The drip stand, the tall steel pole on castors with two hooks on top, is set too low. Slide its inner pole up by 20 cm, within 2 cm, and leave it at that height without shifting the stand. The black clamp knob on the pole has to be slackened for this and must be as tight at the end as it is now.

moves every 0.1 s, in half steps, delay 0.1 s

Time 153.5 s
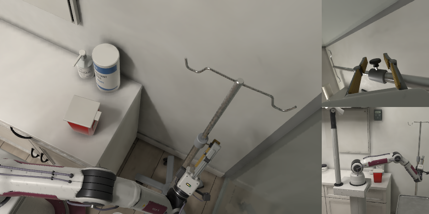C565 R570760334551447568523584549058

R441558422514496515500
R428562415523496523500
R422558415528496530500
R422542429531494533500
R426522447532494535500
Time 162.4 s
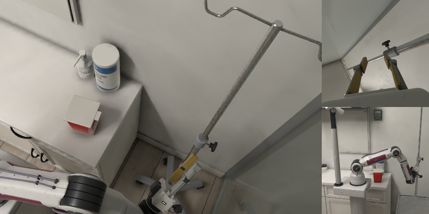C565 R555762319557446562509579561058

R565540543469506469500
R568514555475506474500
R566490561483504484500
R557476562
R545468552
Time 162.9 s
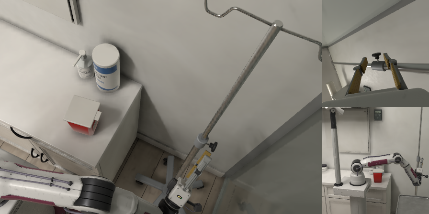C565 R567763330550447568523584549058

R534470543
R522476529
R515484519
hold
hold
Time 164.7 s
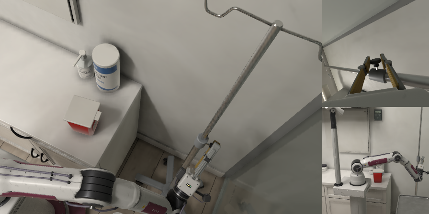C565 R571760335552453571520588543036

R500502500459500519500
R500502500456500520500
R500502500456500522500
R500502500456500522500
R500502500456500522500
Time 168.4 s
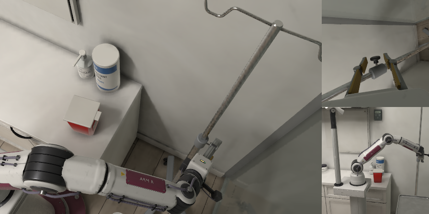C565 R565754328550556566476582449058

R431424410
R441432422
R453448438
R471468462
R485484481
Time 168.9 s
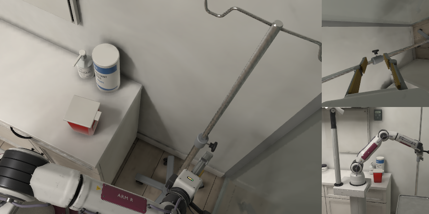C565 R554742313550556566476582449058

hold
hold
hold
hold
hold
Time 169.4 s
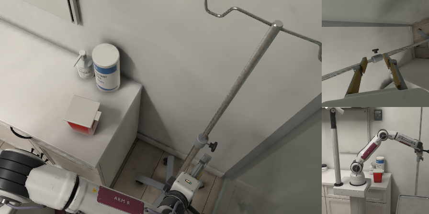C565 R554741312550556566476582448058

hold
hold
hold
hold
hold
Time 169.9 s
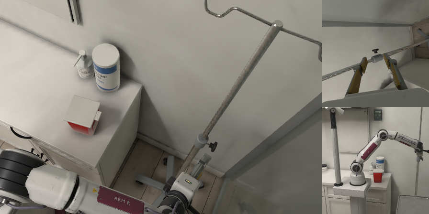C565 R554741312550556566476582448058

done
